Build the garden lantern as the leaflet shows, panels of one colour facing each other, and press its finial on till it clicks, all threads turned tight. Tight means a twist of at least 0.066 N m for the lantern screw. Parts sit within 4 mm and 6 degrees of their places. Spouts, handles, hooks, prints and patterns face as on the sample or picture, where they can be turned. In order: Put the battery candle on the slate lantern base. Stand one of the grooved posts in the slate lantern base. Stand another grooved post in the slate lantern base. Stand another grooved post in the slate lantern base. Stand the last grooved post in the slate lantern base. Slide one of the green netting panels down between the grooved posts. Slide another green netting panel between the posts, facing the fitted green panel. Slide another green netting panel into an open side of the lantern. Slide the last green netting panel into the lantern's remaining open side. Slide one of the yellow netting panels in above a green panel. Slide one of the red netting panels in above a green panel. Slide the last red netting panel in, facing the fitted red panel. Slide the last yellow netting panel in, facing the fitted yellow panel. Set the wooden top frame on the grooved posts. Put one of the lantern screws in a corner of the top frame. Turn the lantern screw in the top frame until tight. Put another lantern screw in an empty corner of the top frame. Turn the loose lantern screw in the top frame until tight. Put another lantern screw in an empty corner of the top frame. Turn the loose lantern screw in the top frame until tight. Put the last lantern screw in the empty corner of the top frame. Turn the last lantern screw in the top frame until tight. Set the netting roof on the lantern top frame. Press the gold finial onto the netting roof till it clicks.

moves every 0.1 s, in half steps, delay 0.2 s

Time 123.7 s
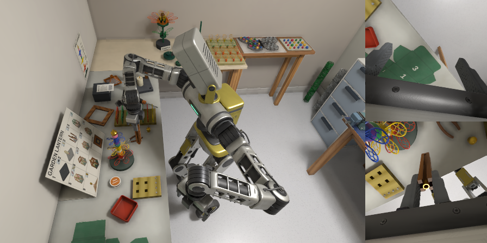C549 R448722437500600500519500598020e441673511 L517695323499600500572500431110e582672323

R432494581500514500500
R430494578502512500500
R432494571502512500500
R443494554500510502500
R458496538500508502500
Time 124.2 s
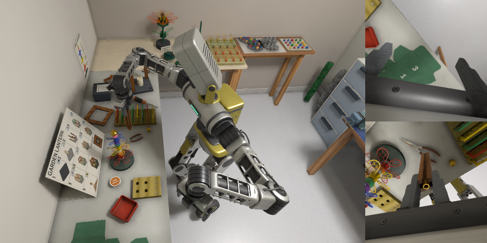C549 R430720459501600500531500595020e448677529 L517695323499600500572500431110e582672323

R478498519
hold
hold
hold
B501500497
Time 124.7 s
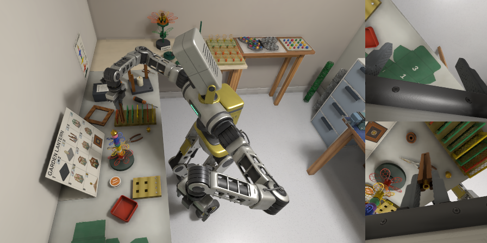C549 R423719466500600500536500593020e449677532 L517695323499600500572500431110e582672323

B503500488
B506500475
R498500502 L498500500 B509500462
L496500501 B511499451
B514499441
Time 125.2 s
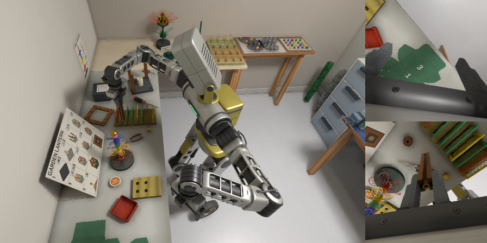C549 R422719473500600500542500591020e453677537 L507695324499600500567500426110e572672320

R500500502 B516499433
L498500500 B517499428
B517499426
B517499425
B517499426
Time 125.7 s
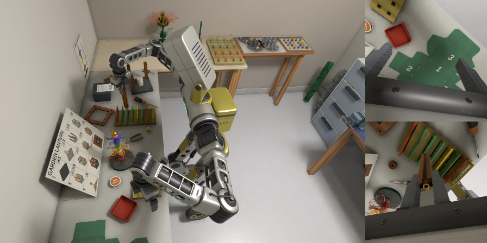C549 R424719502500600500563500577020e470677556 L468695336500600500546500411110e530672316

B516499431
B515499438
B513499446
B510499456
L502500500 B507500468
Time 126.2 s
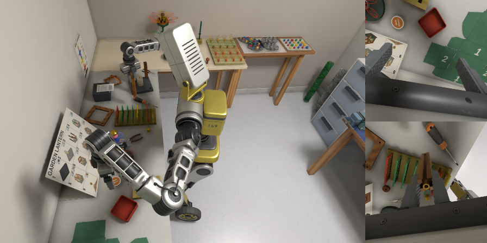C549 R433719528500600500581500559020e491677569 L435695356500600500523500403110e490672321

R500500498 B504500481
L502500498 B502500492
L502500498 B500500492
L502500498 B500500486
B500500487
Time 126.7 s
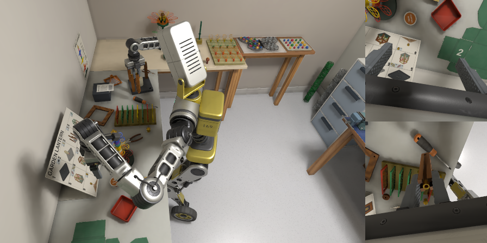C549 R437719535500600500585500553020e498677571 L427695363500600500516500401110e479672325

hold
hold
R500498498
hold
hold
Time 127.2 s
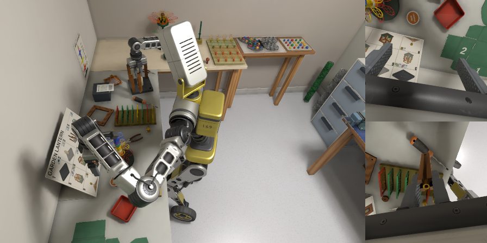C549 R440719537500600500586500551020e501677572 L425695366500600500514500401110e476672326

hold
R506504517500504500500
R515510538500506500500
R524516560500510500500
R528520576500512500500
R532524585500514500500
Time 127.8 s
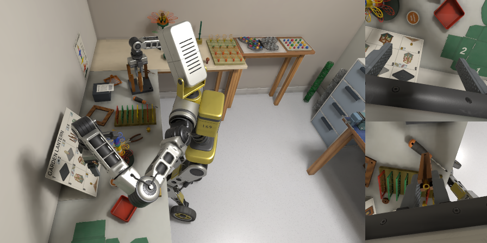C549 R441720542500600500587500548020e507679574 L425695366500600500514500401110e476672326

R532528587500516500500
R531536581500514500500
R527542572500512500500
R519544549502508500500
R510540524502506500500
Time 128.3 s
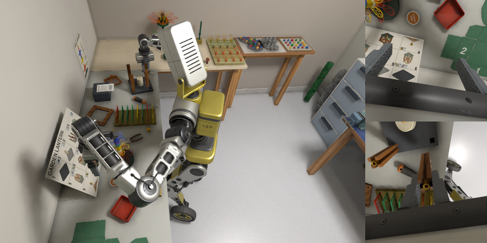C549 R450728564500600499593500537020e521684577 L425695366500600500514500401110e476672326

R502524510
hold
R500500500
hold
R500500498
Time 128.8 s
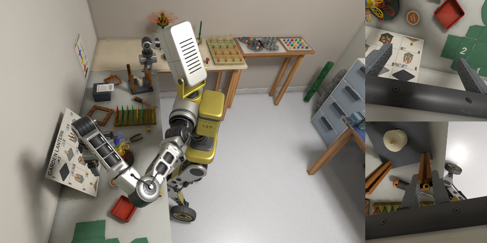C549 R452735570500600500594499533020e523685577 L425695366500600500514500401110e476672326

R500504498
R499508496
R500510498
R500510498
R500510500
R502510500
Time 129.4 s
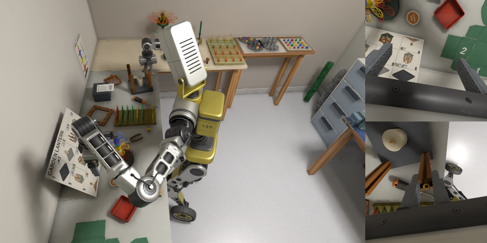C549 R451738569500600500594500533020e523685577 L425695366500600500514500401110e476672326

R500510500
R500510500
R500514500
R500518500
R500518500
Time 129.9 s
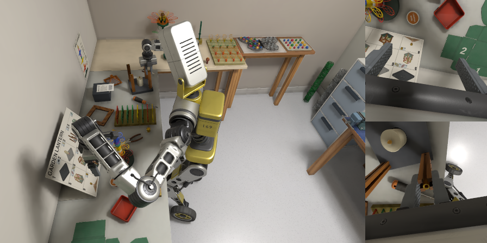C549 R452739569500600501594499533020e523686577 L425695365500600500514500401110e476672326

R500520500
R500522500
R500522500
R500522500
R500524500
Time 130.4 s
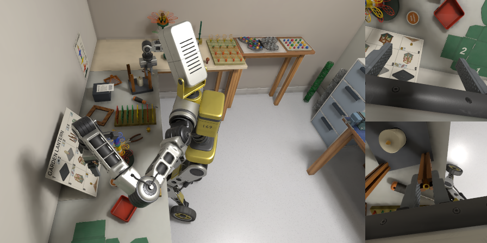C549 R451741569500600501594499533020e523686577 L425695365500600500514500401110e476672326

R500528500
R500532500
R500538502
R500542502
hold
R500538500
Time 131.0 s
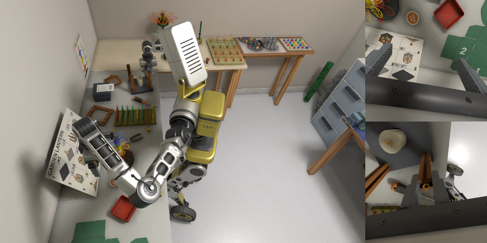C549 R451742569500600501594500533021e523686577 L426695365499600501514501401110e476672326

R498504502
hold
hold
hold
hold
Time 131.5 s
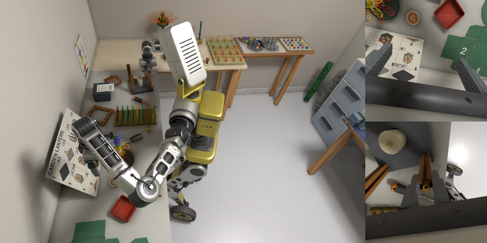C549 R451742570501600500594499533020e523687577 L425695366500600500514500401110e476672326

hold
R503504497
R503502495498500502500 L500502500
hold
R502502498
hold
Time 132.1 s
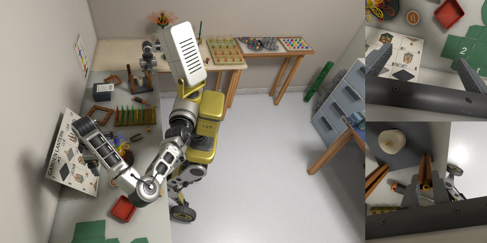C549 R452742569499600501594500533020e524686577 L425695366500600500514500401110e476672326

hold
R502502498498500498514
hold
hold
hold
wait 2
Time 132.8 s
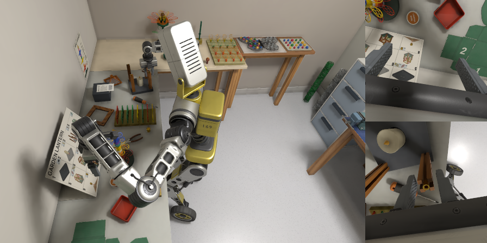C549 R452742569500600500594500533034e524686577 L425695365500600500514500401110e476672326

R500480500500500500494
R497460497
R490444484
R482444467500502500500
R470466441500506500500
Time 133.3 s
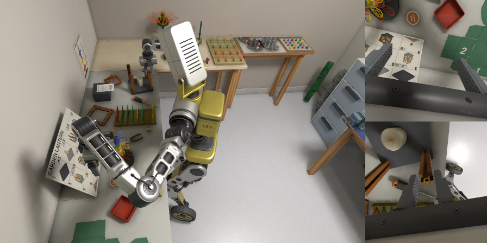C549 R451733567500600500594500533028e523685577 L425695366500600500514500401110e476672326

R459492421500508500500
R453510412500506500500
R453516410500506500500e431494485
R453520412500508500500e430494481
R453522412500508500500
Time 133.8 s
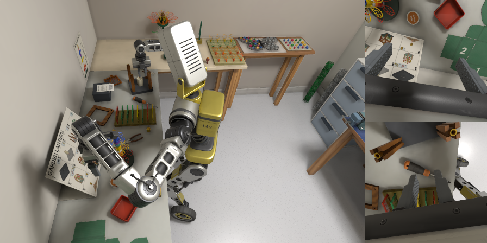C549 R441732547500600500596500528028e507684575 L425695366500600500514500401110e476672326

R453524412500508500500
R453524412498506500500
R454526414498506500500
R454528414500508500500
R456532414500508500500e429508449
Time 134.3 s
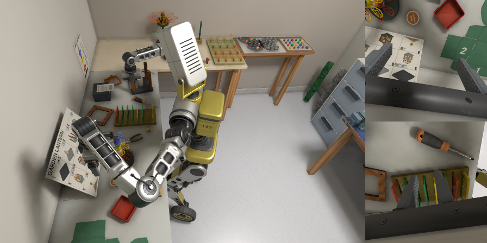C549 R428738523500600500598500521028e487685566 L425695366500600500514500401110e476672326

R456534416500506502500e436508447
R457538420500506502500e440516442
R463542427498506500500e448522444
R471540447498504500500e463518457
R483536471
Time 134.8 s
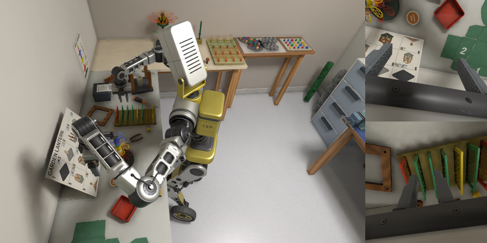C549 R417748501500600500599500514028e469689550 L425695365500600500514500401110e477672326

R493520487500502502500
R499506496
hold
hold
R498516500
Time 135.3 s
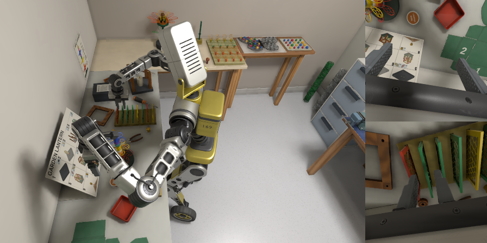C549 R414753497500600500599500513028e466691547 L425695366500600500514500401110e476672326

R498530500
R500536502
R500534502
R500522500
hold
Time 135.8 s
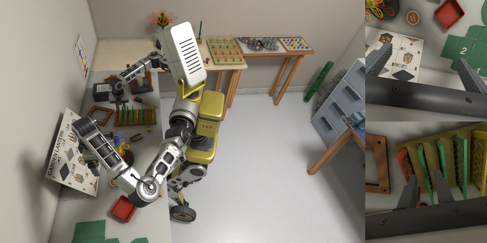C549 R414760497500600500599500513028e466695546 L425695366500600500514500401110e476672326

hold
hold
R500500500500500500472
hold
hold
hold
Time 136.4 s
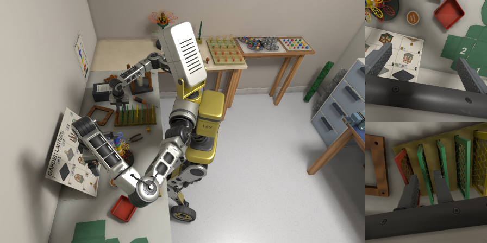C549 R414761497500600500599500513004e466695546 L425695366500600500514500401110e476672326

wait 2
R500482500
R500464500
R500452502
R501448506
R501438522500498498500
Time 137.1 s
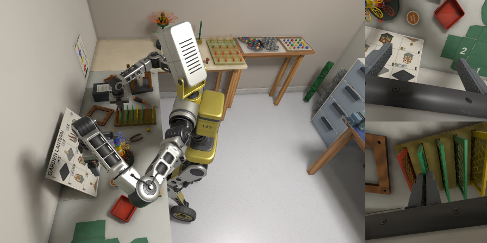C549 R414756497499600500599501513003e467693547 L425695366500600500514500401110e476672326

R501428541500496498500
R502428561498496500500e526462531
R503432575498494500500e536464539
R503438584498492500500
R502446588498492498500
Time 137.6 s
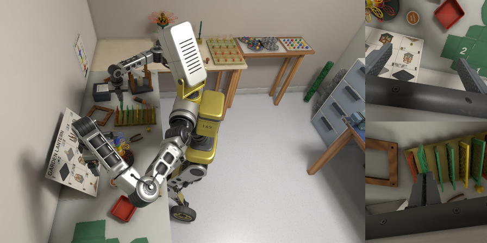C549 R415738508500600499599500516003e472684554 L425695365500600500514500401110e477672326

R503452592500492498500
R501452594500494500500
R503454594498494500500
R503456596498492498500
R504460598500492498500
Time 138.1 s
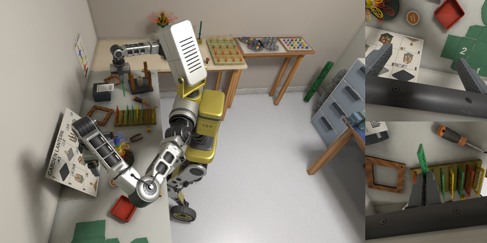C549 R415724532500600498597500523003e482680562 L425695365500600500514500401110e477672326

R502464598500492500500e518478508
R502466598500492500500
R502472600498492500500
R504488598498492500500
R503504592500492500500
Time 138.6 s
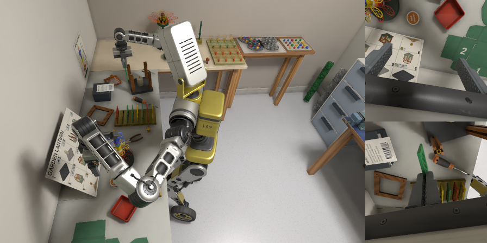C549 R416714559501600496595500530003e485676564 L425695365500600500514500401110e476672326

R503524565500494500500
R502536534502496500500
R499526513502498500500
R498508502
hold
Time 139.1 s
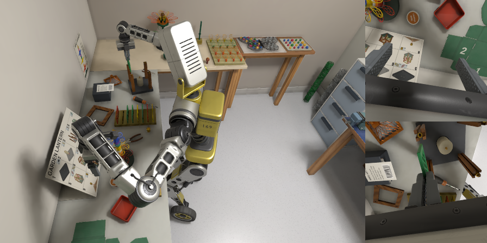C549 R416718576502600495594500535003e484678564 L425695366500600500514500401110e476672326

hold
R500508502
R498514502
R497514505
R497510507
